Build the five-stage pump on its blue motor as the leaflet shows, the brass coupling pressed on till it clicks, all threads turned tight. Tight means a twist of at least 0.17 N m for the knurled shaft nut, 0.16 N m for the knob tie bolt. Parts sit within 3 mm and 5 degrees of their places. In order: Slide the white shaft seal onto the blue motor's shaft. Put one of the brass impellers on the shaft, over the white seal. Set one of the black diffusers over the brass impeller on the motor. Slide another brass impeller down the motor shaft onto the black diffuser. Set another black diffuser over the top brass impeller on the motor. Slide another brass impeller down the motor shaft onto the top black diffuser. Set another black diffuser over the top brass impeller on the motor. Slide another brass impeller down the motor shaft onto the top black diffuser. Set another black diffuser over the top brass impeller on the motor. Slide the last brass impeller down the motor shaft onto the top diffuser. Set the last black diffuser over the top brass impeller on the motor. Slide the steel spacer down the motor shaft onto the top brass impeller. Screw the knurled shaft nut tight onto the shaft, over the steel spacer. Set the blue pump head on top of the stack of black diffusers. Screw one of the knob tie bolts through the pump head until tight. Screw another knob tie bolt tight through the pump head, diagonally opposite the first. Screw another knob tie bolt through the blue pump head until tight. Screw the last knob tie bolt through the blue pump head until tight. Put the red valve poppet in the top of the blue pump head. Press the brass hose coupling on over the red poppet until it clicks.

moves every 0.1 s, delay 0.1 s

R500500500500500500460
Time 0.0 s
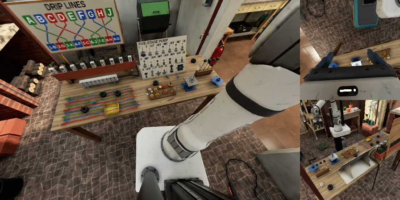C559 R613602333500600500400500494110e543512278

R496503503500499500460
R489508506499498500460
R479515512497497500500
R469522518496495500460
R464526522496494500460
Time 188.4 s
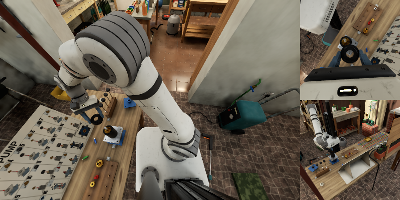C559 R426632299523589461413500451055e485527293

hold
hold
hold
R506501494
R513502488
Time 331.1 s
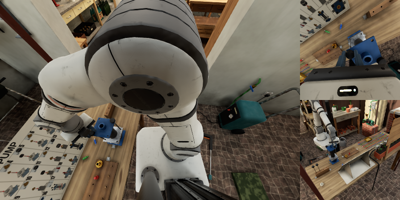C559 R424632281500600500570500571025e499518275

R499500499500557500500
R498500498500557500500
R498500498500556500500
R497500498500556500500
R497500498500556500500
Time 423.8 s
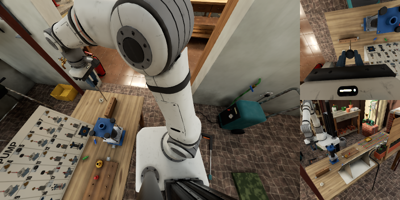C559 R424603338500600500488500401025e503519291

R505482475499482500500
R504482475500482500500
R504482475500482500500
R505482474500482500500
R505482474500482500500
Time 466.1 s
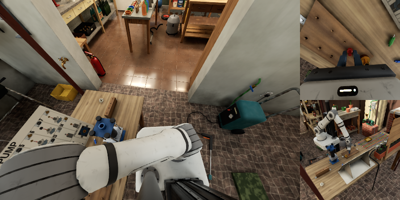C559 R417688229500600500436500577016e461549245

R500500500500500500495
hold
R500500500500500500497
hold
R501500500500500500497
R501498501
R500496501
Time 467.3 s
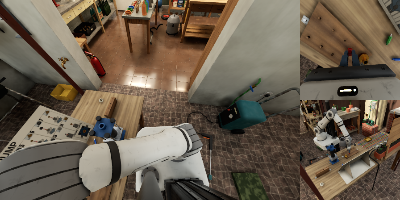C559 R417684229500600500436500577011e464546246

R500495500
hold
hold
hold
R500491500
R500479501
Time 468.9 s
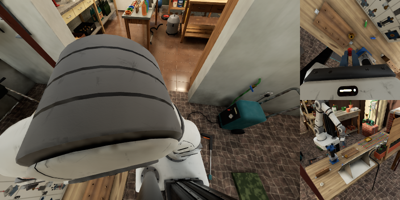C559 R424638252500600500436500577011e497519266

R512466540
R512467541
R513469543
R513473544
R513480544
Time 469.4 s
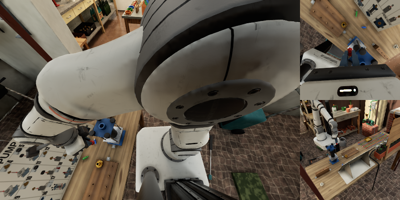C559 R431620274500600500436500577011e513514273

R512489542500500500500
R509501530
R504510517
R501509506
R500504502
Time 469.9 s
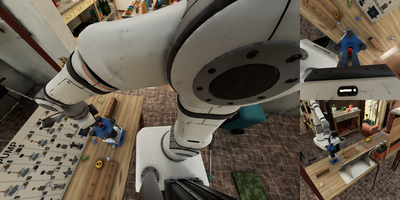C559 R435618290500600499436500577011e516513275

hold
hold
hold
hold
R500504499
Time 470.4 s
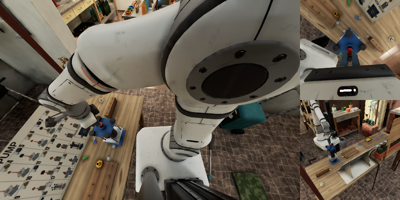C559 R435619290500600500436500577011e515513275

R499508498
R499509499
R500508500
R501509500
R500511500
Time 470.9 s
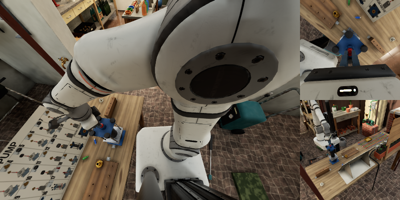C559 R435623290500600500436500577011e513514276

R500512500
R500511500
R500507500
R500502500
hold
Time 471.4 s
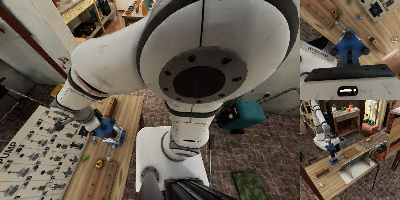C559 R435628290500600500436500577011e510515276

hold
R500500500500500500525
hold
hold
hold
hold
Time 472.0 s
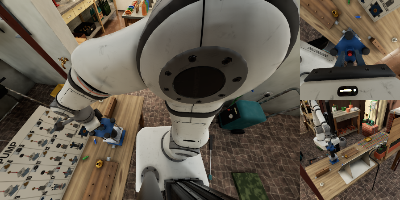C559 R435628290500600500436500577036e510515276

hold
R500496500
R500487500
R496482491
R489482477
R483490464
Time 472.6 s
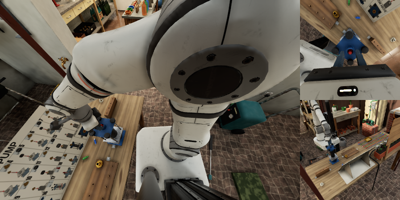C559 R434622287500600500436500577036e512514274

R480501458
R480512457
R481520459
R483528463
R485535467
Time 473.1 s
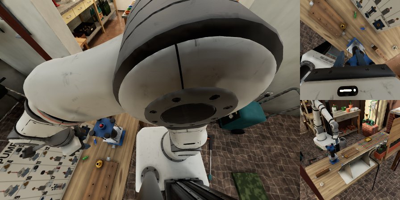C559 R424627265500600500436500577036e500518269

R486540472
R488543477
R491546481
R493548485
R494549488
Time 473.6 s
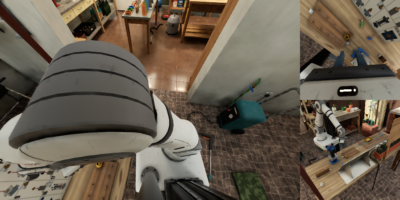C559 R418647252500600500436500577036e486525264

R496549491
R497548494
R498546496
R499538498
R500526499
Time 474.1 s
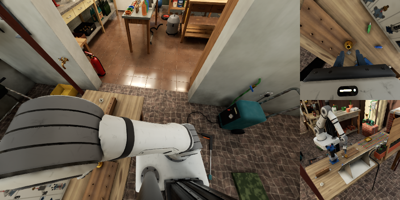C559 R416676247500600500436500577036e466540258

R500515500
R500506500
hold
hold
hold
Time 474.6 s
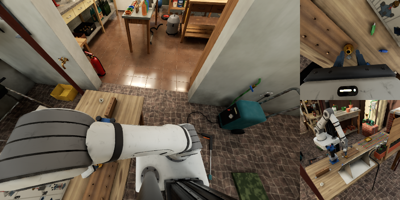C559 R416682247500600500436500577036e463543257

hold
R502505499
R504512499
R504517499
R503518499
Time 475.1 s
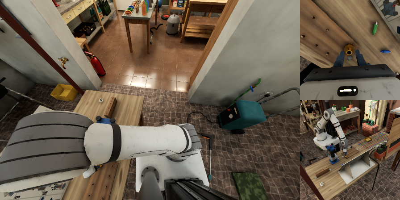C559 R417686247500600500436500577036e461545257

R501514499
R500510499
R500505500
hold
hold
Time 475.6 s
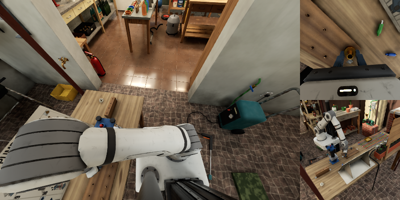C559 R417691246500600500436500577036e459548256

hold
R500500500500500500464
hold
hold
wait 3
R500499500
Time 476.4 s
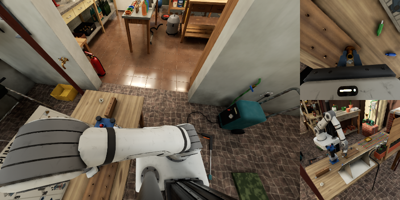C559 R417691246500600500436500577019e459548256

R500497500
R500494500
R501491500
R501490500
R500489500
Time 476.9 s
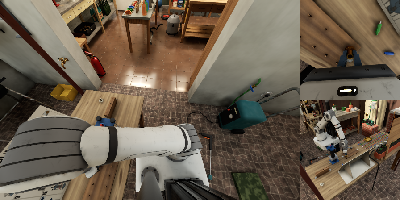C559 R417688246500600500436500577019e460547256

R500491500
hold
hold
hold
R500491500
